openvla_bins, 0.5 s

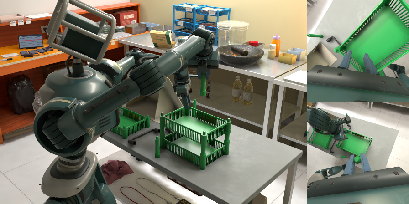R 192 -101 1335, 13 53 84, 98 6 -19, 18. L 158 8 1624, 22 82 53, -23 57 -79, 37. Base. Camera 1726, -1 -92 -40

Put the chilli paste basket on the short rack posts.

142 209 177 127 124 125 1 151 90 208 147 49 42 85 128 128 128
